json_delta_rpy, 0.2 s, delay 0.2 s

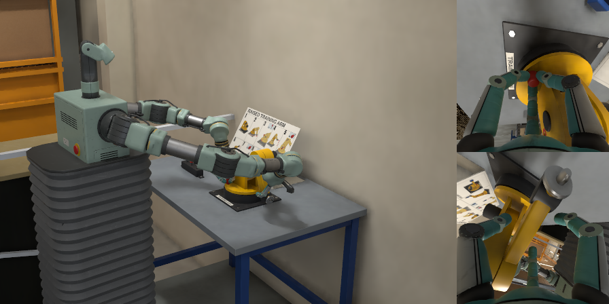R 578 -327 142, 6 80 -59, -100 8 0, 80, tips 0 -48 147, 42 24 147, -42 24 147. L 584 -105 79, 13 -11 -99, 83 55 5, 13, tips 0 15 145, 12 -7 145, -13 -8 145. Base. Camera -850 -2006 1059, 57 75 -34, 80 -60 1

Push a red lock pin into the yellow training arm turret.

{"right": {"position": {"x": 2.8, "y": 0.2, "z": 0.0}, "rotation": {"roll": -0.6, "pitch": -0.1, "yaw": 0.0}, "grip": 0.34, "thumb": {"thumb_x": 0.0, "thumb_y": 6.1, "thumb_z": 0.1}, "index": {"index_x": -4.6, "index_y": -2.6, "index_z": 0.1}, "middle": {"middle_x": 5.1, "middle_y": -2.7, "middle_z": 0.1}}, "left": {"grip": 0.13, "thumb": {"thumb_x": 0.0, "thumb_y": 1.2, "thumb_z": 0.1}, "index": {"index_x": 3.5, "index_y": -1.3, "index_z": 0.3}, "middle": {"middle_x": -3.7, "middle_y": -1.4, "middle_z": 0.3}}}
